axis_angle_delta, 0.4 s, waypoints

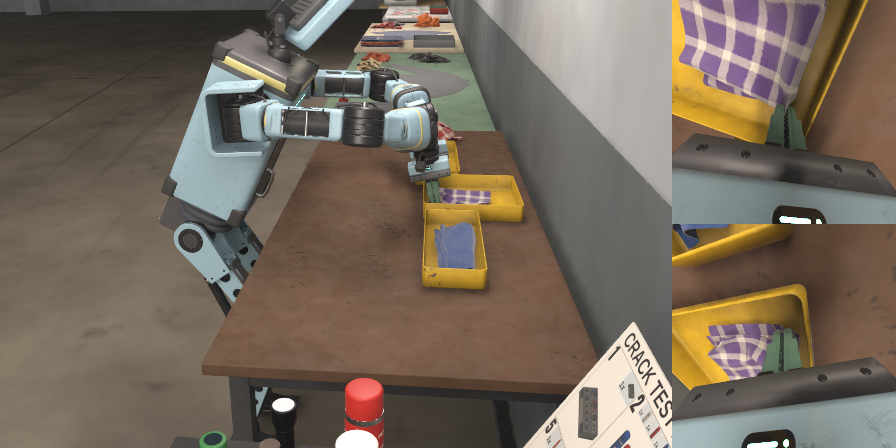R 554 -92 36, 21 1 -98, -98 -3 -21, 3. L 554 68 38, 22 0 -98, -98 -2 -22, 3. Base. Camera 516 -1957 701, -12 92 -37, 99 12 -1

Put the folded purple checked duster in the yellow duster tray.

right position: 0.0 0.0 -0.1; rotation: -0.32 0.94 -0.13 0.1; gripper: 1.8
left position: 0.0 0.0 0.0; rotation: 0.55 -0.74 0.38 0.1; gripper: 1.7
base: 0.0 0.0 0.0
